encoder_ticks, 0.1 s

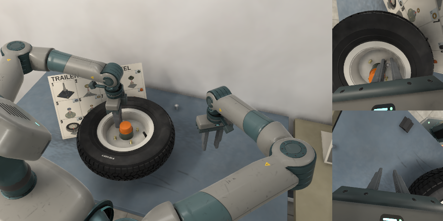R joints 96 38 -106 96 -86 77 15, 634 -221 158, -1 0 -100, -67 75 0, 39. L joints 91 37 -98 111 -92 83 9, 557 165 158, -1 0 -100, 90 43 -1, 19. Torso joints 746. Base. Camera -66 -404 1086, 61 33 -72, 49 -87 1
3144,2483,838,3144,1067,2926,2222,39,3082,2474,932,3310,1005,2993,2148,19,746,0,0,2048

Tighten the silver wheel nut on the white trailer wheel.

3144,2482,838,3143,1067,2926,2221,39,3083,2474,931,3309,1000,2991,2070,0,746,0,0,2048
